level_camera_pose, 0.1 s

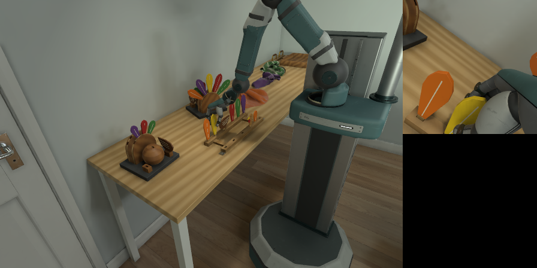R 25 563 1032, -12 99 -13, -78 -1 63, 20, tips 15 29 124, 24 64 125, 7 65 125. Base. Camera 653, -4 52 86, 100 7 0
R506641508488599487422499563020t500500500i500500500m500500500 B500500500

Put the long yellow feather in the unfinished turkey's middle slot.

R506643508488599488422499563020i500501500
